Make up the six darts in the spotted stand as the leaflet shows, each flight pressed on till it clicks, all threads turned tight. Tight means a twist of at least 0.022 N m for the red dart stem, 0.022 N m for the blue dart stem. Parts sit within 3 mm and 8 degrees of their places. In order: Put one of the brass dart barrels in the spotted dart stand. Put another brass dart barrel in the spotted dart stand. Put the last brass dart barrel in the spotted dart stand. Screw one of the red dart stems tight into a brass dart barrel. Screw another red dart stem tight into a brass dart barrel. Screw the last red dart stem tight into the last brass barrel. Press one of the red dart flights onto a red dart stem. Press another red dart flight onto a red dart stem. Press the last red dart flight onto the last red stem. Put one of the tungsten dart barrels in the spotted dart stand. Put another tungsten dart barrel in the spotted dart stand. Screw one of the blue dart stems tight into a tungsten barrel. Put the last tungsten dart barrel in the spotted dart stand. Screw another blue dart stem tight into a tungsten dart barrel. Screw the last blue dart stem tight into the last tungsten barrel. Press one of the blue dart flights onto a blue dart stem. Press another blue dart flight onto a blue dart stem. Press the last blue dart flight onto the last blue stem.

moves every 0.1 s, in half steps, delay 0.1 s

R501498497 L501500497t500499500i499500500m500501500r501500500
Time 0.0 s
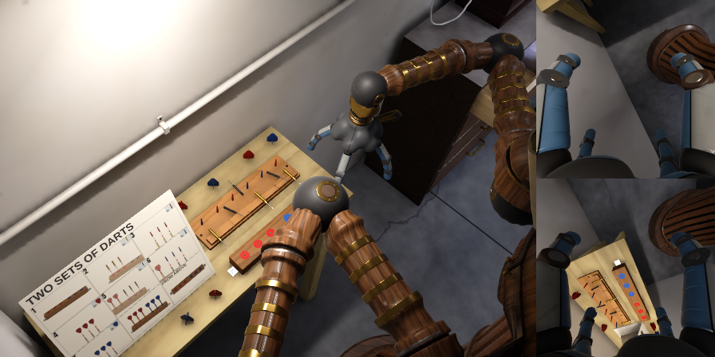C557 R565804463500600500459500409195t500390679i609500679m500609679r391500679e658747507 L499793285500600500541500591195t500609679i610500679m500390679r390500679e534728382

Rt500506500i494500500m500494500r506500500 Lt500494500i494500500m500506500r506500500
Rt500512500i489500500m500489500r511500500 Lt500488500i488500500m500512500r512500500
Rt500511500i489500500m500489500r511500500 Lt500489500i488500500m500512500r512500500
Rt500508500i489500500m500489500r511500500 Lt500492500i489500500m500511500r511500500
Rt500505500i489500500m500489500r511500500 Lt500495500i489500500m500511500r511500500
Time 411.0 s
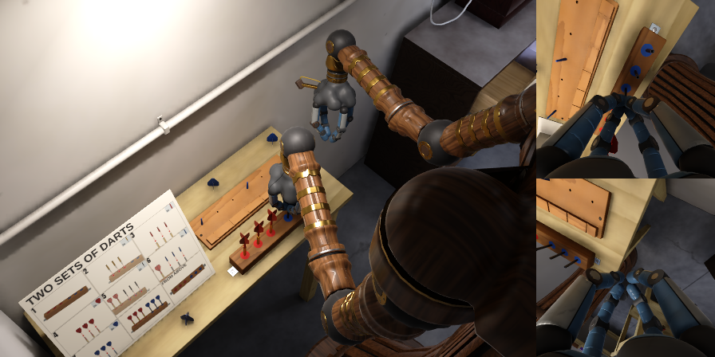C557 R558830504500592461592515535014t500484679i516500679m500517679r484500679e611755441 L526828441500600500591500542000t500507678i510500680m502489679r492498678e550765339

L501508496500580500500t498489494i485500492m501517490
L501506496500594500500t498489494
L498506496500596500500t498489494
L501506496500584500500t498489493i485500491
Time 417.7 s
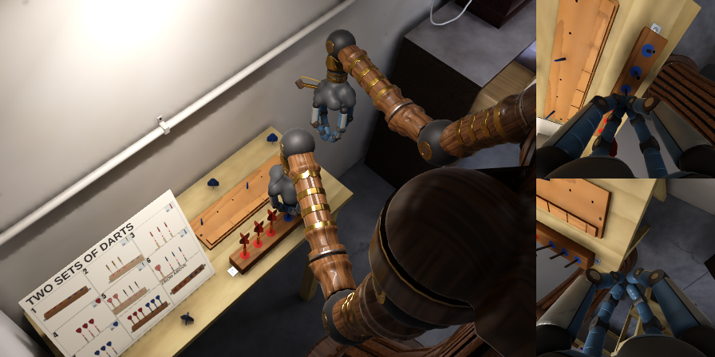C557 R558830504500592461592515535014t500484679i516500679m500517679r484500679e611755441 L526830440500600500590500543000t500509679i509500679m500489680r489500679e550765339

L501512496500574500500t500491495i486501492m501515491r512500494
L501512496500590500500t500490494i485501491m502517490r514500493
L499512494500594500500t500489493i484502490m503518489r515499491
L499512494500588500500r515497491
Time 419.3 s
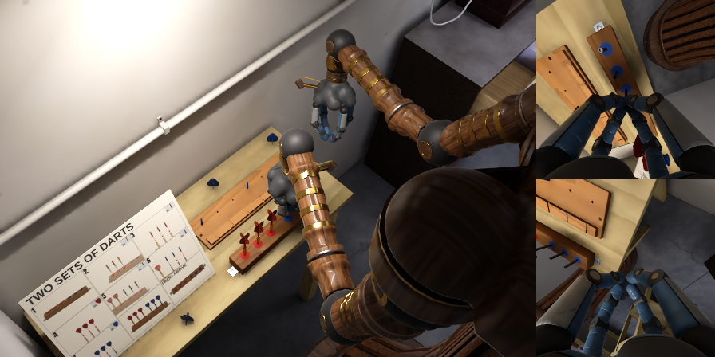C557 R558830504500592461592515535014t500484679i516500679m500517679r484500679e611755441 L526830440500600500591500458007t500513679i512498678m497486679r485502678e550765339

Lt500504500i505502501m502496500r497498501
L499496497t500502500i503501501m502498500r499499500
L501484498r500499500
L500468500502498501500i501500500
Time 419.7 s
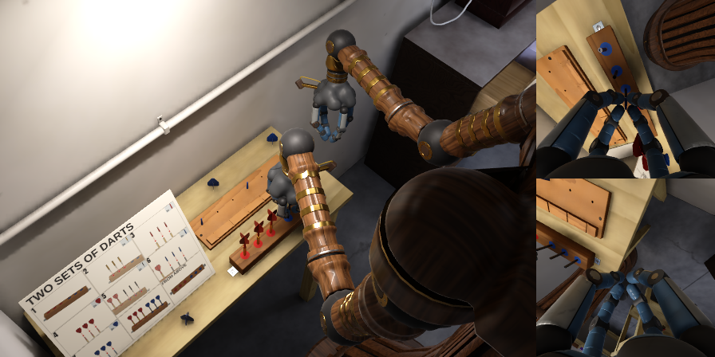C557 R558830504500592461592515535014t500484679i516500679m500517679r484500679e611755441 L526828440500600500591500458016t500518679i517500679m499482679r482500679e550765339

L494450505502490501500
L482436509500480500500
L456428518499456502500
L428432523497434501500
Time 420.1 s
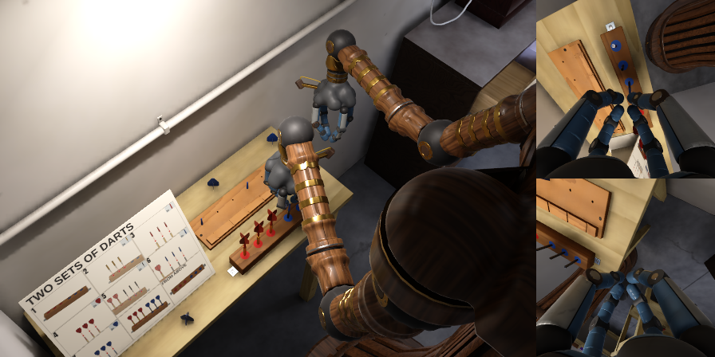C557 R558830504500592461592515535014t500484679i516500679m500517679r484500679e611755441 L522815443499600501597501476016t500518679i517500679m500482679r482500679e548763343

L400458511497426501500
L383484497499426502500
L377500488499426502500
L379508484501426503500
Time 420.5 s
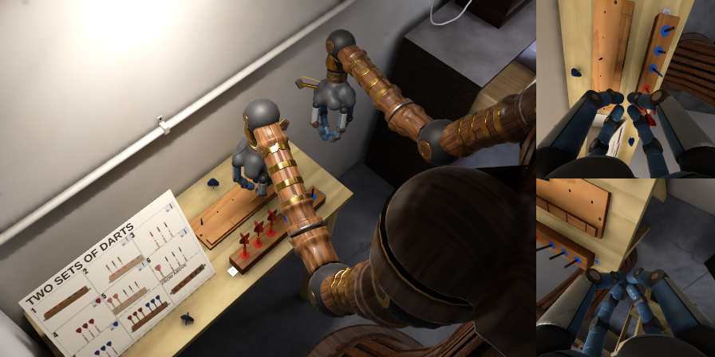C557 R558830504500592461592515535014t500484679i516500679m500517679r484500679e611755441 L497810445499600498595501532016t500518679i517500679m500482679r482500679e542760353

L388528479501424506500
L399552474501424506500
L415572472499428504500
L427580471501434506500
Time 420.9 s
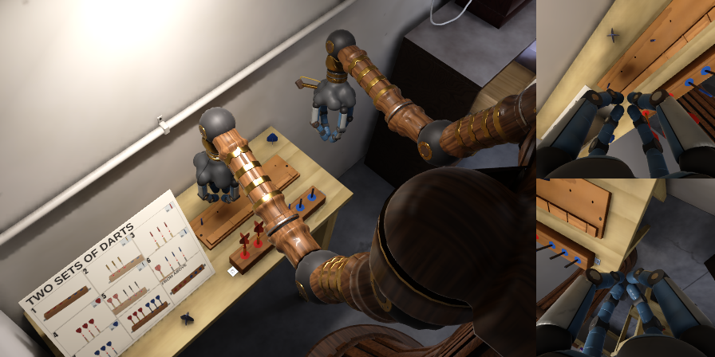C557 R558830504500592461592515535014t500484679i516500679m500517679r484500679e611755441 L475821441499600497562503578016t500518679i517500679m500482679r482500679e536757358

L444572476501446506500
L460558480501460506500
L477540487502478504500
L494528491
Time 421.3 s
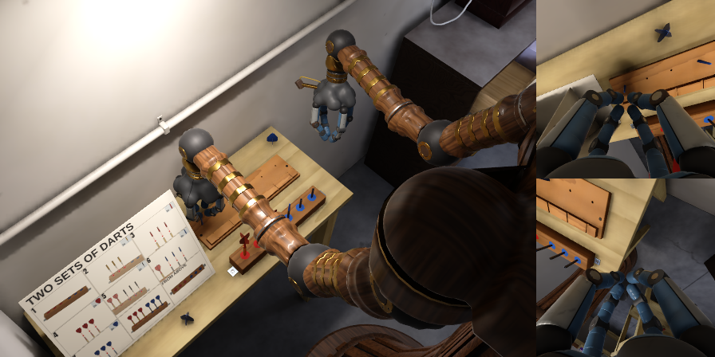C557 R558830504500592461592515535014t500484679i516500679m500517679r484500679e611755441 L465834437498600496534504594016t500518679i518500679m500482679r482500679e533756359

L501514496
L502504497501502503500
hold
hold
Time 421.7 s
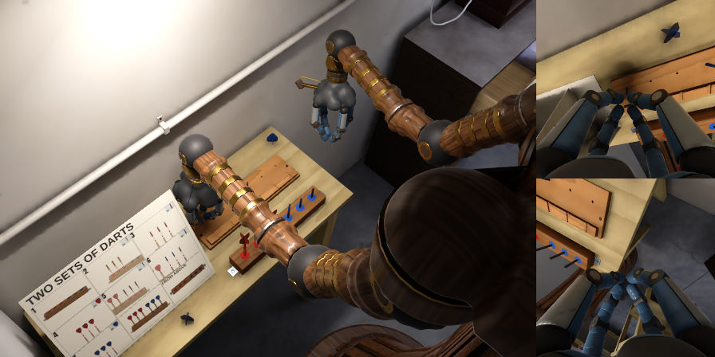C557 R558830504500592461592515535014t500484679i516500679m500517679r484500679e611755441 L465836437497600496534504594016t500518679i518500679m500482679r482500679e534756359

hold
L501510498
L503520499
L501528498
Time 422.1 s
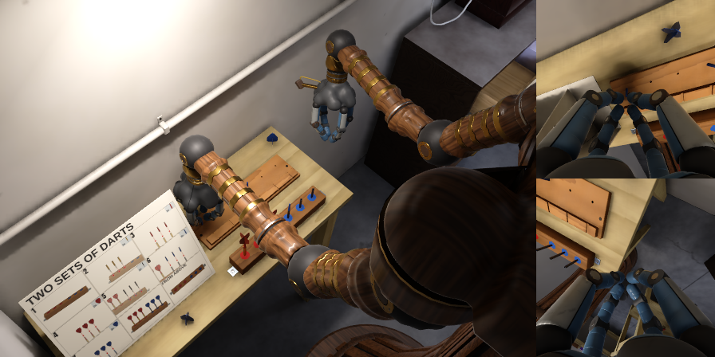C557 R558830504500592461592515535014t500484679i516500679m500517679r484500679e611755441 L465838437497600496535504594016t500518679i518500679m500482679r482500679e533756359

L499532497
L499528497
L502518497
L502508497
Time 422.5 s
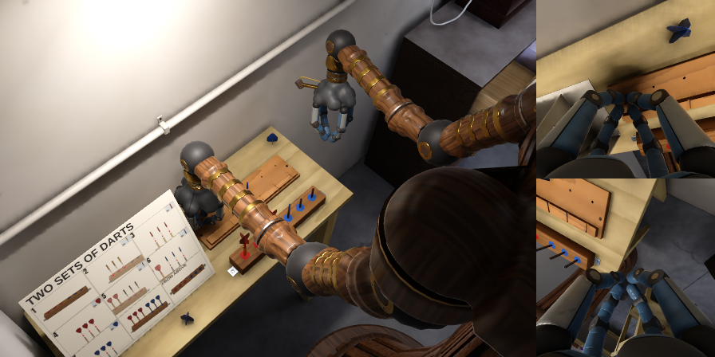C557 R558830504500592461592515535014t500484679i516500679m500517679r484500679e611755441 L465845437497600496535505594016t500518679i518500679m500482679r482500679e533755360

hold
hold
Lt500497500i497500500m500504500r503500500
Lt500494500i495500500m500506500r505500500
Li495500500m500506500r506500500
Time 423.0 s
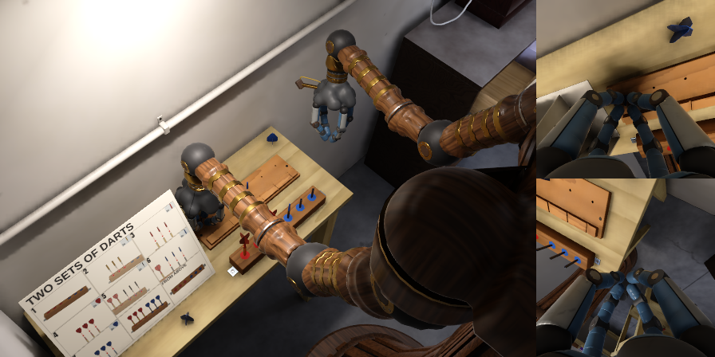C557 R558830504500592461592515535014t500484679i516500679m500517679r484500679e611755441 L465845437497600497535504594013t500516679i516500679m500484680r483500679e533755360

Lt500494500i494500500m500507500r506500500
Lt500494499i494500499m500507499r506500499
Lt500494499i493500499r507500499
Lt500497498i496500498m500506497r506500497
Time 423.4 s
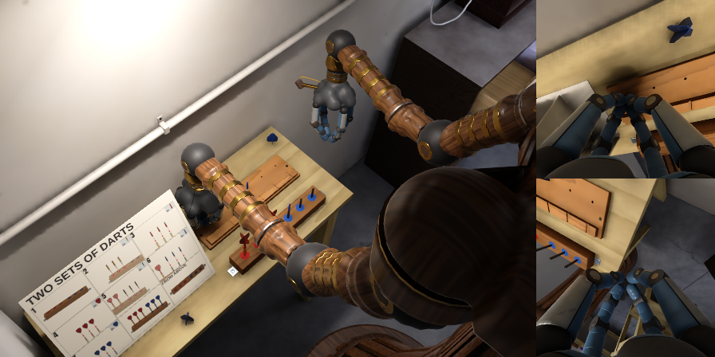C557 R558830504500592461592515535014t500484679i516500679m500517679r484500679e611755441 L465845437497600497535504594002t500510680i511500680m500489681r488500681e533755360

Lt500494496i492500495m500511494r510500494
Lt500492495i489501493m501513492r511500493
hold
Lr510500494
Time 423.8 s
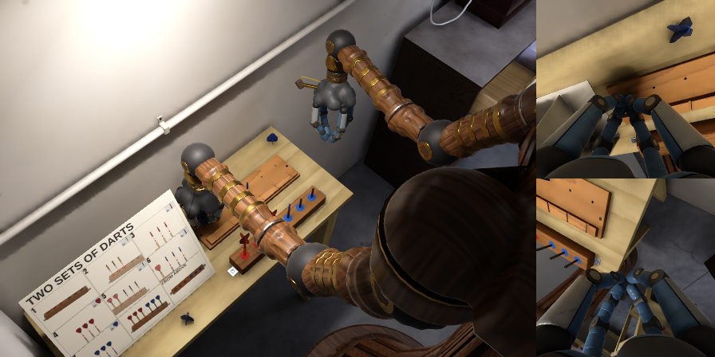C557 R558830504500592461592515535014t500484679i516500679m500517679r484500679e611755441 L465845437497600497535504594000t500509679i509500679m500491680r490500679e533755360

hold
Lr509499494
L499496497
L501484498
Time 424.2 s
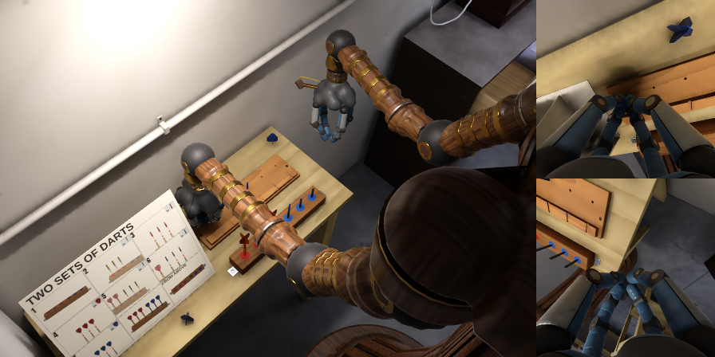C557 R558830504500592461592515535014t500484679i516500679m500517679r484500679e611755441 L465845437497600497535504594000t500509679i509500679m500491680r490500679e533755360

L507470500
L537466513501498498500
L571468527501496498500t500492495i489500493
L599470537501496498500t500491495i487500492m501514492r511500494
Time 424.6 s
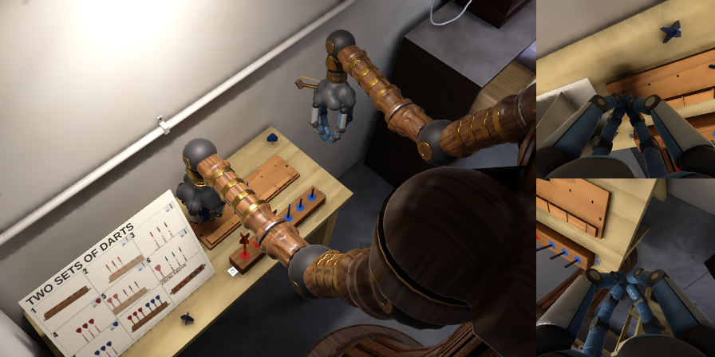C557 R558830504500592461592515535014t500484679i516500679m500517679r484500679e611755441 L470839439497600497534503594000t500509679i509500679m500491680r490500679e537757358

L615472538501496498500t500490494i486500491m501515491r513500493
L620472534501496498500m501516490
L620470527501494498500
L622468521502494497500r513499492
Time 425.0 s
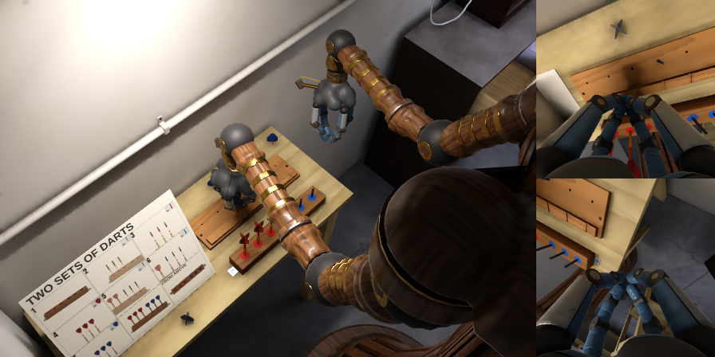C557 R558830504500592461592515535014t500484679i516500679m500517679r484500679e611755441 L495833447497600498531503595000t500509679i509500678m500491679r490500679e546760354

L623468519502496497500
L620468517501496496500
L613466513501496496500
L596468496501496496500
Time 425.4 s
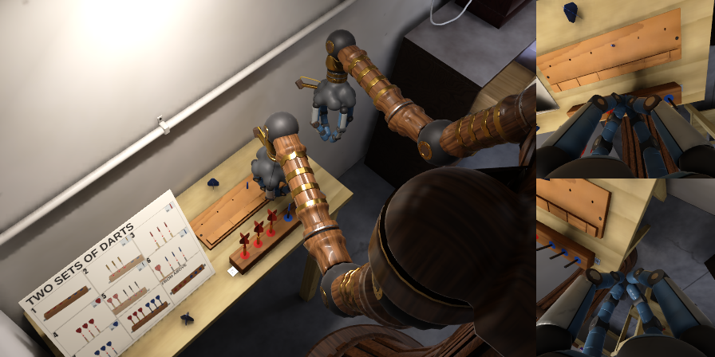C557 R558830504500592461592515535014t500484679i516500679m500517679r484500679e611755441 L522826451499600500527501596000t500509679i509500678m500491679r490500679e552761351

L571474481501496498500
L541492482
L517508490499500497500
L503510495t501491495i488501492m501513492r510499494
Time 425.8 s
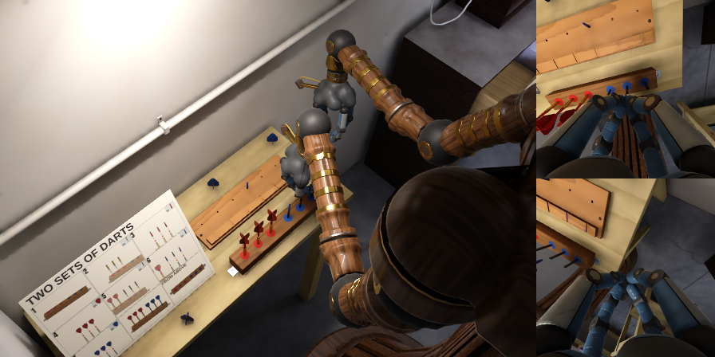C557 R558830504500592461592515535014t500484679i516500679m500517679r484500679e611755441 L535822449499600501525500597000t500509679i509500678m500491679r490500679e554763346

Lt501493496i490501494m501511494r508499496
hold
hold
Lm502512493
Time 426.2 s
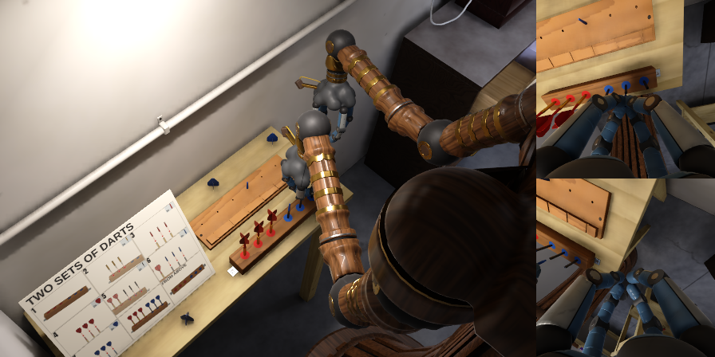C557 R558830504500592461592515535014t500484679i516500679m500517679r484500679e611755441 L535823449500600500525500597000t500509679i509500678m500490680r490500679e554763346

hold
hold
L501506496
L502510497
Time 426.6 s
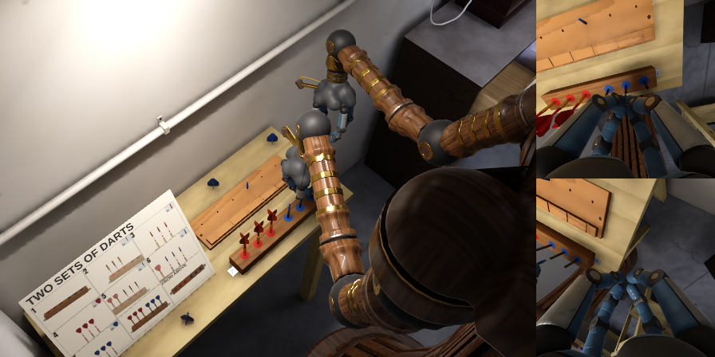C557 R558830504500592461592515535014t500484679i516500679m500517679r484500679e611755441 L535823449500600500525500597000t500509679i509500678m500490680r490500679e554763346

L502510497
L501506498
L501504496
L501504496
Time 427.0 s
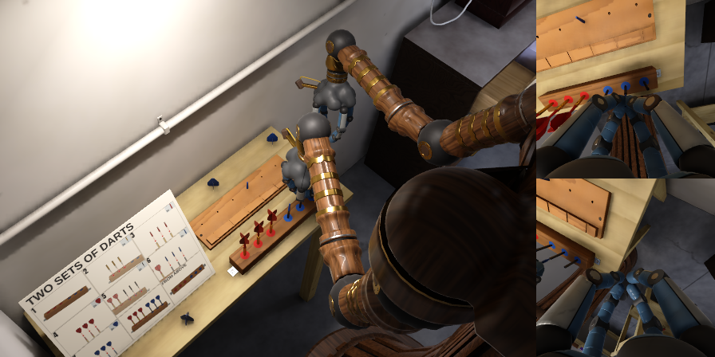C557 R558830504500592461592515535014t500484679i516500679m500517679r484500679e611755441 L536825449500600500525500597000t500509679i509500678m500490680r490500679e554763346

L499504497
L498504499
hold
hold
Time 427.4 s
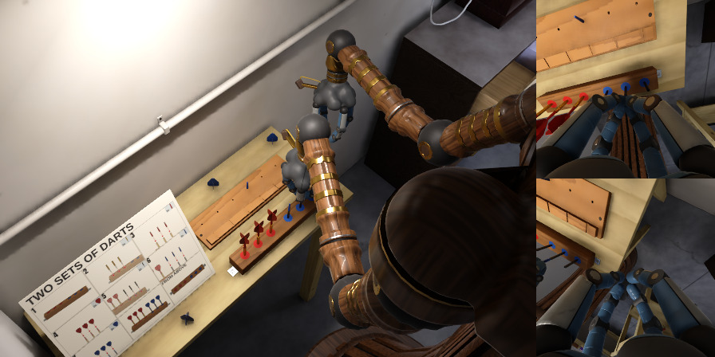C557 R558830504500592461592515535014t500484679i516500679m500517679r484500679e611755441 L536826449500600500525500597000t500509679i509500678m500491679r490500679e554763346

hold
L499504497
L499508497500506500500
L499506497500540500500t501492495i489500493m501513492r509501495
L499506497500576500500t501491494i487500492m501514491r510501494
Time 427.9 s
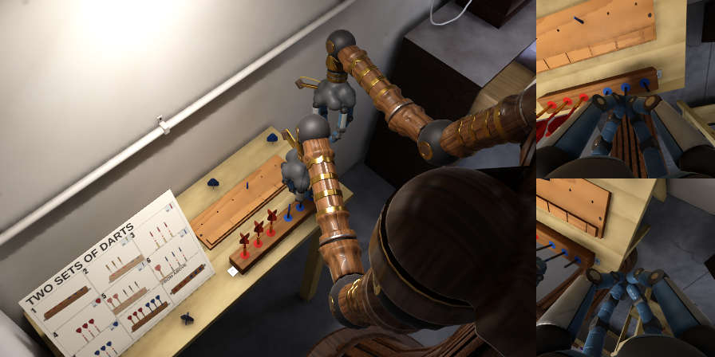C557 R558830504500592461592515535014t500484679i516500679m500517679r484500679e611755441 L536827449500600500531500595000t500509679i509500678m500491679r490500679e554763346

L498506496500592500500t501490494i486500492m501515491r512500493
L501506496500596500500t501489494i486500491m501516491
L501506496500598500500t501489494
L501506496500598500500t501490494i485500491
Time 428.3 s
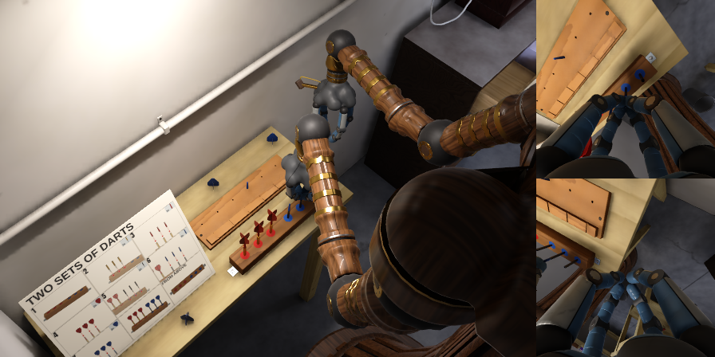C557 R558830504500592461592515535014t500484679i516500679m500517679r484500679e611755441 L535827449500600500584500554000t500509678i509500678m500491679r490501679e553763346

L501506496500596500500t501490494i486500492m501516490
L501506496500596500500
L499506494500596500500e499498504
L501506496500596500500
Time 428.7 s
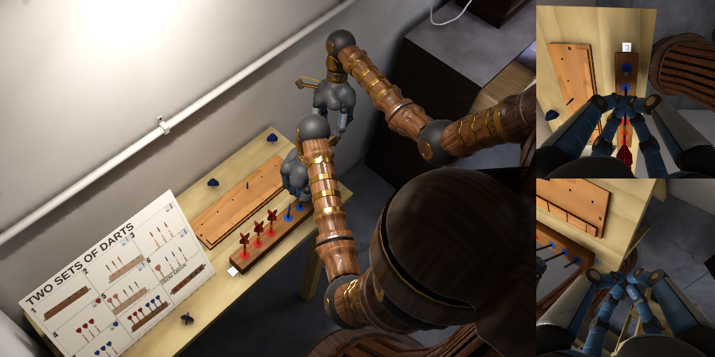C557 R558830504500592461592515535014t500484679i516500679m500517679r484500679e611755441 L535827449500600500599500484000t500509678i509500678m500491679r490501679e552763346

L501506496500596500500t501490494i485501491r512499493
L501506496500596500500t501490494
L499506494500596500500t501490494
L501506496499596502500t501490494
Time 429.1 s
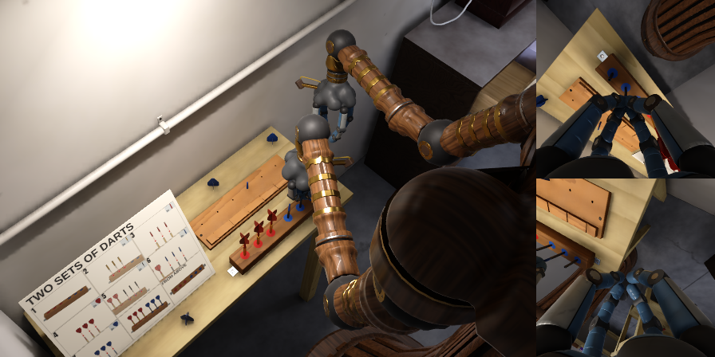C557 R558830504500592461592515535014t500484679i516500679m500517679r484500679e611755441 L536827449500600501563500422000t500509678i509500678m500491679r490500679e551763346

L501506496499596502500t501490494i486500491
L501506496498598499500t501490494
L501506496498598499500t501490494
L501506496500596500500t501490494
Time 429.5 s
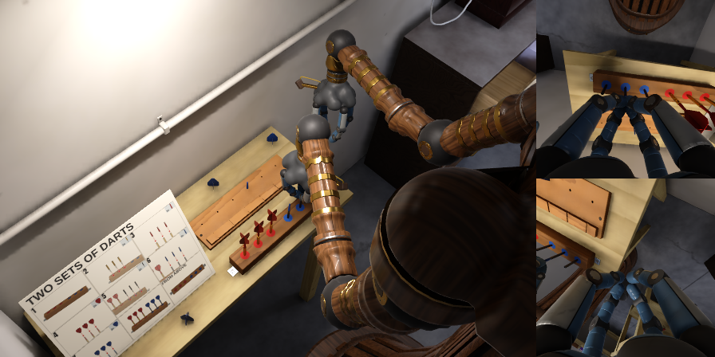C557 R558830504500592461592515535014t500484679i516500679m500517679r484500679e611755441 L535827449500600500494500400000t500509678i509500678m500491679r490500679e549763346

L501504496500596500500t501490494i486501492
L501506496500596500500t501489494
L501506496500596500500t501489494
L499506494500596500500t502489494i485500491
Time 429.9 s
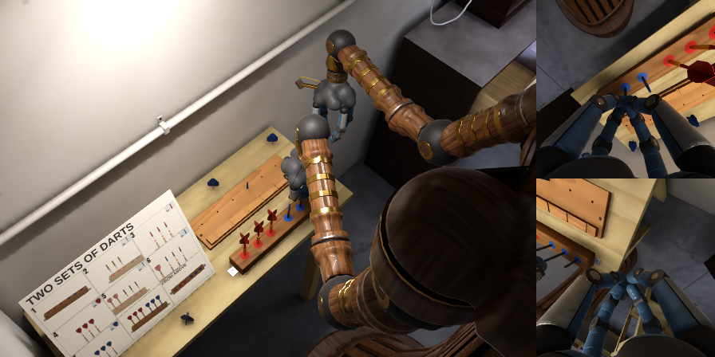C557 R558830504500592461592515535014t500484679i516500679m500517679r484500679e611755441 L535827449500600500430500429000t500509678i509500678m500491679r490500679e548763345

L501506496500596500500t502489494
L501506496499596502500t502489493r511499493
L501506496499596502500t502489493
L501506496500596500500t502490493
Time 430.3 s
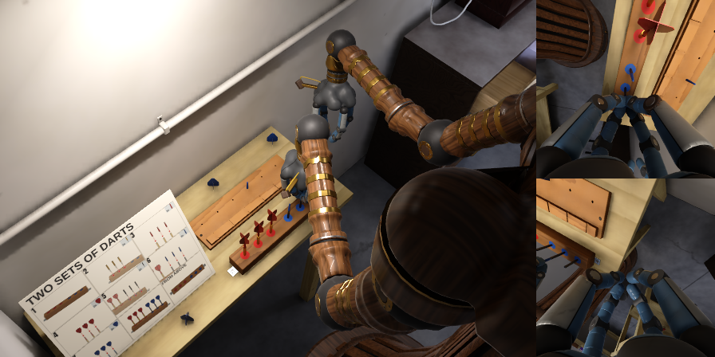C557 R558830504500592461592515535014t500484679i516500679m500517679r484500679e611755441 L535827449500600500400500494000t500509678i509500678m500491679r490500679e547763345

L501506496500596500500t502490494r511499494
L501504496500596500500t502490494
L501504496500598500500t502489494i486501491
L499506497500598500500t502489494i485501491
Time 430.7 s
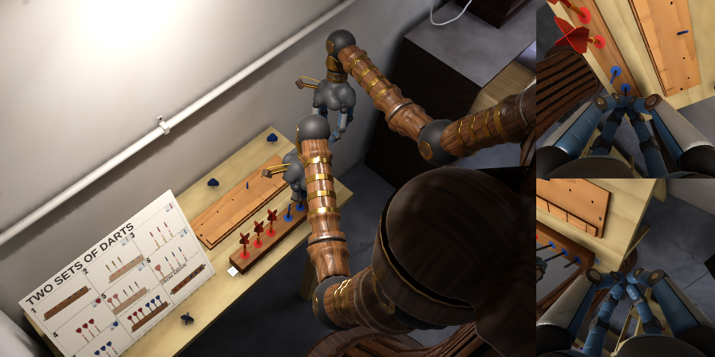C557 R558830504500592461592515535014t500484679i516500679m500517679r484500679e611755441 L535827449500600500422500562000t500509678i509500678m500491679r490500679e545763345

L499504497500594500500t502489494e499500504
L501504496500562500500t502489494i486501492
L501506496500524500500t502489494
Lt502489494i485500491
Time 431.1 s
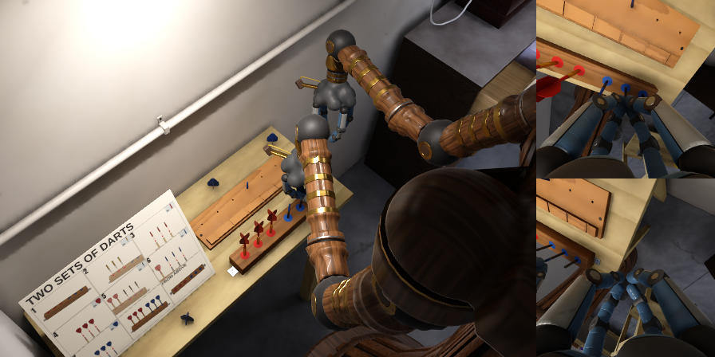C557 R558830504500592461592515535014t500484679i516500679m500517679r484500679e611755441 L535827449500600500466500594000t500509679i509500678m500491679r490500679e545763345

Lt502489494r511500494
L501504496t502489494
L501500496t502489493
L501496496500498500500t502489493
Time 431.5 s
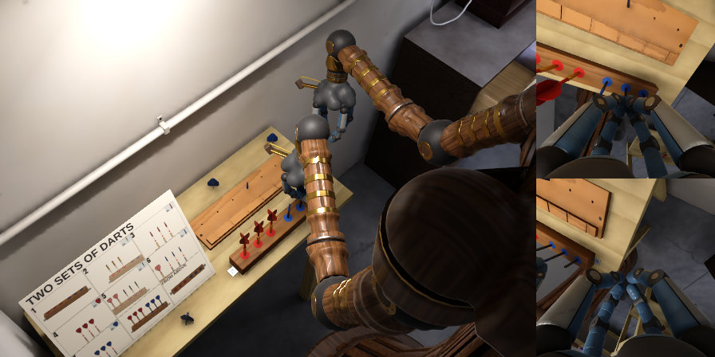C557 R558830504500592461592515535014t500484679i516500679m500517679r484500679e611755441 L535827449500600500466500594000t500509679i509500678m500491679r490500679e545763345

L499494497500468500500t502489494
L501494498500428500500t502492495i488501493m501512493r507499496
L501496498500408500500t502492495
L501498496500404500500t502490494i487501492m501514492r509499495
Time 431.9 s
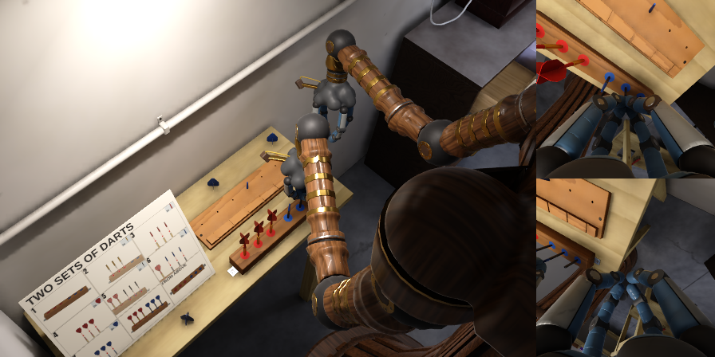C557 R558830504500592461592515535014t500484679i516500679m500517679r484500679e611755441 L536826449500600500429500570000t500509679i509500678m500491679r489500679e546763345

L499498497500402500500t502489494i486500491m502516491r511500494
L501498498500402500500t502489493i485500490r512500493
L499500497500404500500t502489493m502516490
L501500496500404500500t502489493i485501491r512499494
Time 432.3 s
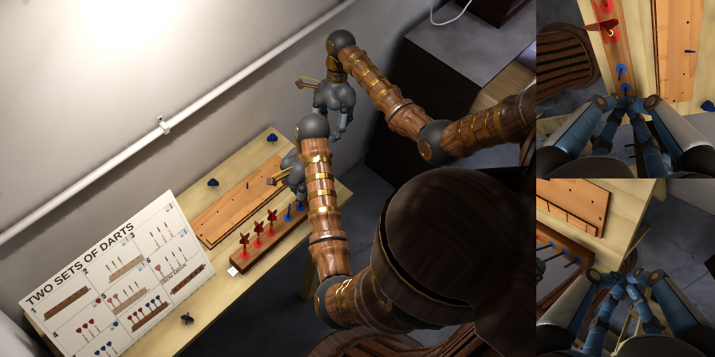C557 R558830504500592461592515535014t500484679i516500679m500517679r484500679e611755441 L535826449500600500400500503000t500509678i508500678m500491679r490500679e547763345

L501498496500404500500t502489494m501517490
L499498497500404500500t502489494
L499498497500404500500t502489493
L499498497500402500500t502489493i485500491
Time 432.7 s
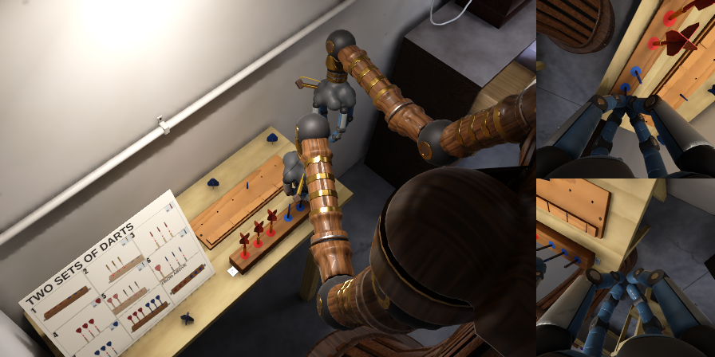C557 R558830504500592461592515535014t500484679i516500679m500517679r484500679e611755441 L535826449500600500424500435000t500509679i509500678m500491679r490500679e548763346

L502500497500402500500t502489493
L499500497500404500500t502489494
L499498497500404500500t502489494
L499498497500402500500t502489494
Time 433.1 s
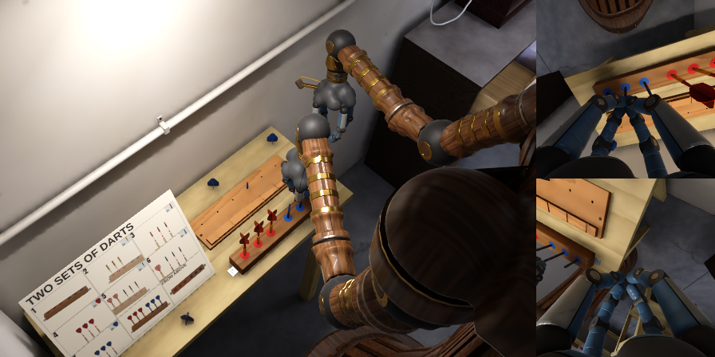C557 R558830504500592461592515535014t500484679i516500679m500517679r484500679e611755441 L535826449500600500489500401000t500509679i509500678m500491679r490500679e549763346

L502498497500404500500t502489493
L501498496500404500500t502489493
L499498497501404498500t502489493
L499498497501402498500t502489494
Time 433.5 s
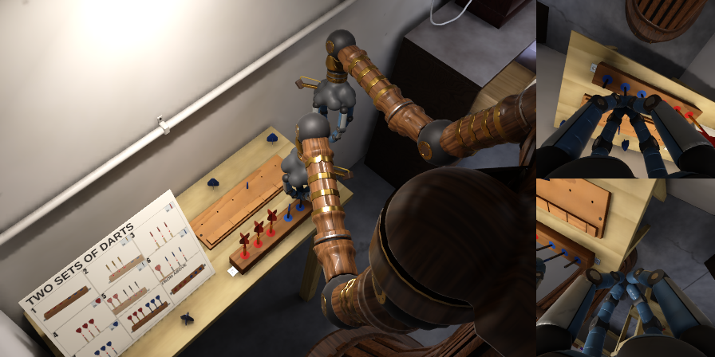C557 R558830504500592461592515535014t500484679i516500679m500517679r484500679e611755441 L535826449500600500559500419000t500509678i509500678m500491679r490500679e550763346

L501498496500402500500t502489494
L502498497500404500500t502489493
L499500497502404501500t502489493
L499500497502404501500t502489493
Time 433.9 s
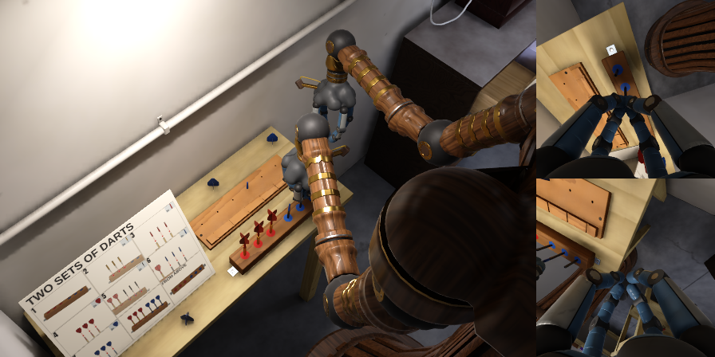C557 R558830504500592461592515535014t500484679i516500679m500517679r484500679e611755441 L536826449500600500598500480000t500509678i509500678m500491679r490500679e552763346

L499498497500402500500t502489493
L501498498500402500500t502489494
L499498497500404500500t502489494
L501498496500404500500t502489493
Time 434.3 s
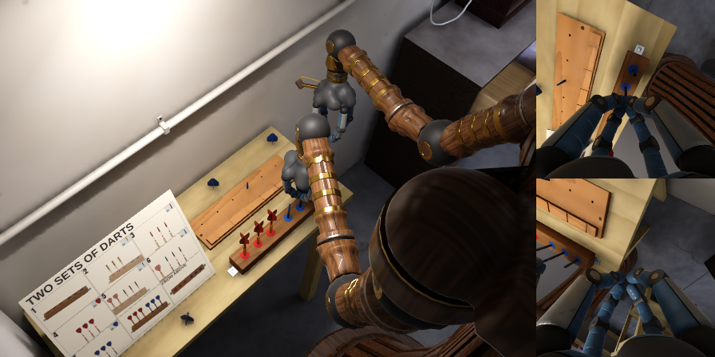C557 R558830504500592461592515535014t500484679i516500679m500517679r484500679e611755441 L535826449500600500585500552000t500509679i509500678m500491679r490500679e553763346

L501498496502402501500t502489493
L501498498502402501500t502489493e513498506
L499498497500404500500t502489494
L502502497500430500500t502489494
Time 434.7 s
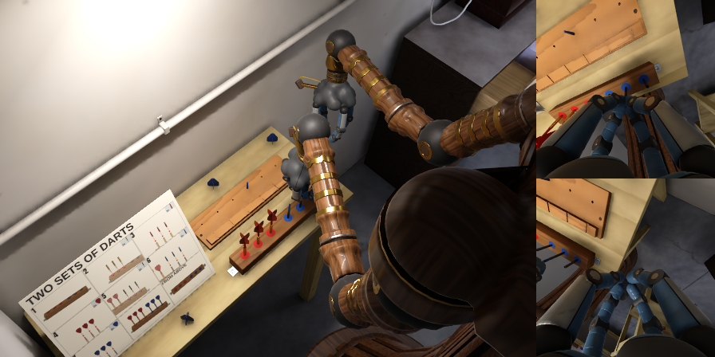C557 R558830504500592461592515535014t500484679i516500679m500517679r484500679e611755441 L535826449500600500527500596000t500509679i509500678m500491679r490500679e555763347

L499510497502470501500t502489493
L499510497502520501500t502489493r511500493
L499508494500566500500t502489493i486500491
L501508496500592500500t502490494
